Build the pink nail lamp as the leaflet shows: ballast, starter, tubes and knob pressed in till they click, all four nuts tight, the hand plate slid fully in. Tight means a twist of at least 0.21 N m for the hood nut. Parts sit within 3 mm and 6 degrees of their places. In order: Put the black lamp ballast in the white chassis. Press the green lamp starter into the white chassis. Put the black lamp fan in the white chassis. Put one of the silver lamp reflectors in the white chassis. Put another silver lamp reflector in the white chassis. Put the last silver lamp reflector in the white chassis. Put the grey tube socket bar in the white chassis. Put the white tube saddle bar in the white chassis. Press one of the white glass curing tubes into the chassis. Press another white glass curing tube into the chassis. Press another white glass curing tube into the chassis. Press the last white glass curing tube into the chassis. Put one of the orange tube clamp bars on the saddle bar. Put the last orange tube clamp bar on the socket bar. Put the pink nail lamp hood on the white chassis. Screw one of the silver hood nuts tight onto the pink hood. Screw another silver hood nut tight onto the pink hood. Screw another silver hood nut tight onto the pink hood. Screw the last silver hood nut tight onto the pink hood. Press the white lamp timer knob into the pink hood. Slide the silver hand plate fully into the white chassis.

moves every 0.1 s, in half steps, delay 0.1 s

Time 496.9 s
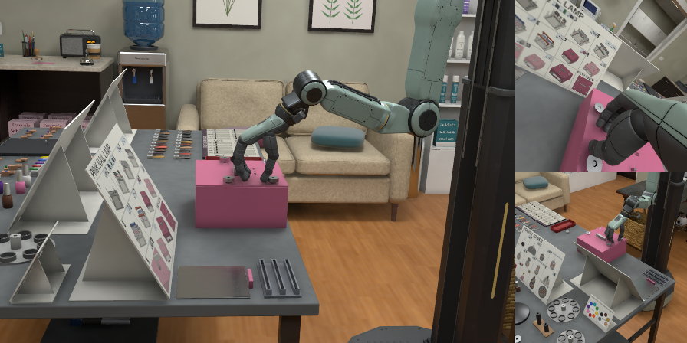C516 R500610630500600499401500517029t523534648i527583650m505583650r484583645e608574662

R512504521t492489501
R516504518t494488501
R517504512t497487501
R517504508t500488502
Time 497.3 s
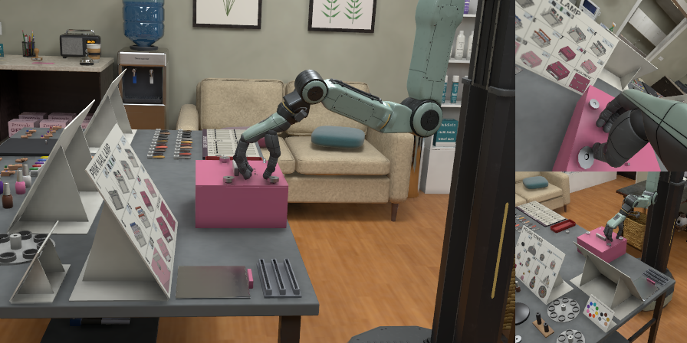C516 R502610634500600500401500517031t513532648i527583650m505582650r484583645e610574663

R520504504t503490502
R520504500t505493501
R518504498t506496501
R517504494t507498501
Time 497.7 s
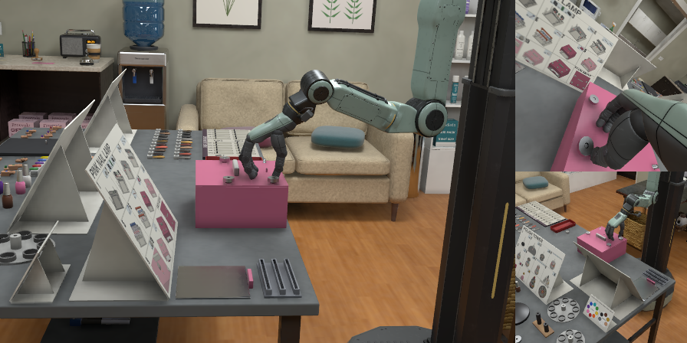C516 R505610635500600500401500517039t514524649i527583650m505582650r484583645e613574665

R515504489t506500500
R511504487t506501500
R510504485t507502500
R506504480t507502500
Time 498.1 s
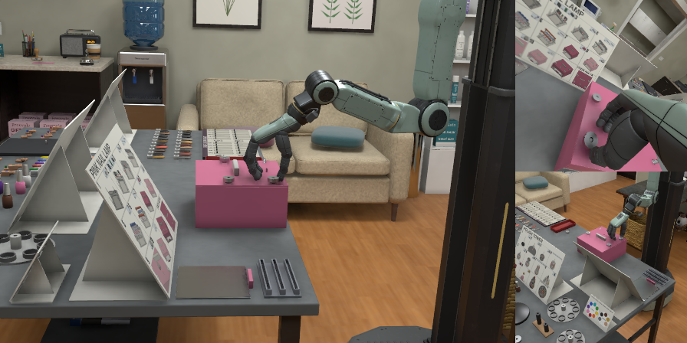C516 R508610633500600500401500517039t516524649i527583650m505582650r484583645e615574665

R502504480t507503500
R499504488t508505500
R499504494t508506500
Rt509507500
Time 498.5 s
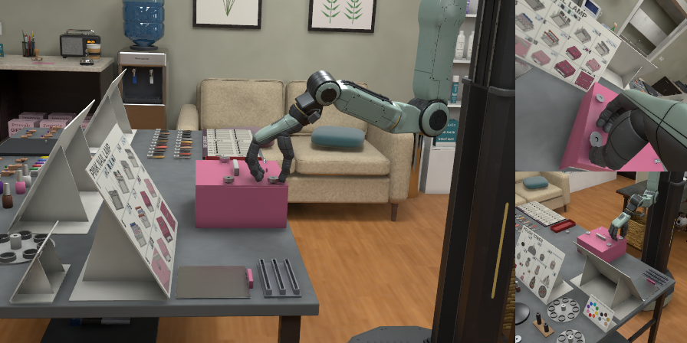C516 R509610631500600500401500516039t517524649i527583650m505582650r484583645e615574665

Rt509508500
R497504494t509509499
R493504489t510509499
R490504483t510510499
R486504481t512511499
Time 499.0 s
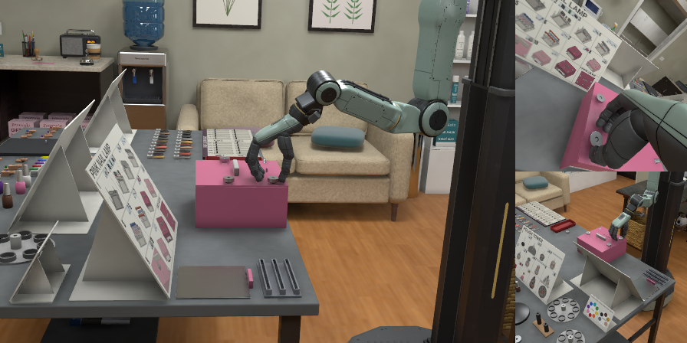C516 R509610631501600500401501516038t516525649i527583650m505582650r484583645e615574665

R484504482t510513498
R479504488t508514498
R480504496t501510498
R484504500
